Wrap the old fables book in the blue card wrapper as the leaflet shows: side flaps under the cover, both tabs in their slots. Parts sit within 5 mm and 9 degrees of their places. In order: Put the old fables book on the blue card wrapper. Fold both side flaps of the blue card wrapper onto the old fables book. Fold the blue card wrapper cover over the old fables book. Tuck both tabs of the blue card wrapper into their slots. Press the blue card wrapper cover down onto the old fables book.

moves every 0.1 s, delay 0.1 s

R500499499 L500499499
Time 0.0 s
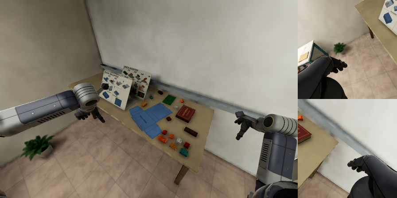C538 R627623333498600508553494584096t515488623i521606624m504606625r487607622l472604602e594626253 L426605340510599509590495458096t515512623i521394624m504394625r487393622l472396602e384554275

hold
L501500499500501500500
L502501498499503499500
L504501498498505499500
L506501498497506499500e500506502
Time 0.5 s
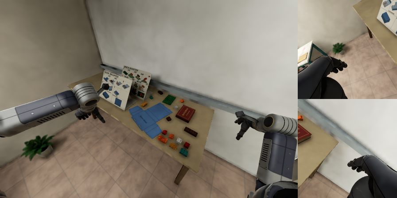C538 R627623333498600508553494584096t515488623i521606624m504606625r487607622l472604602e594626253 L427606340511599507589493454096t515512623i521394624m504394625r487393622l472396602e384554275

L509501498497508498500e501509503
L511501498496510497500e500509502
L512502497496511497500e500510502
L512502497496513497500e500513502
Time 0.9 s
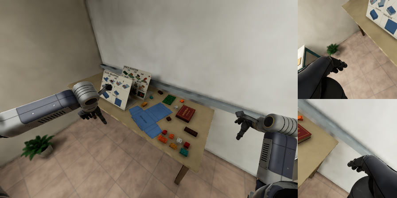C538 R627623333498600508553494584096t515488623i521606624m504606625r487607622l472604602e595626253 L432606339514599500582488444096t515512623i521394624m504394625r487393622l472396602e384557276

L514501497495515497500e499514502
L515500497495517497500e502514504
L516500496496519496500e501516502
L517500496497520496500e500518501
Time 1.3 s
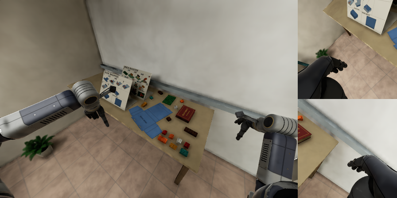C538 R627623333498600508553494584096t515488623i521606624m504606625r487607622l472604602e595626253 L439607337518598487562479424096t515512623i521394624m504394625r487393622l472396602e384564277

L517498496497521496500e501519502
L517497495497523495500e501520501
L517497495499525495500e502520500
L516497495500526495500e504522501
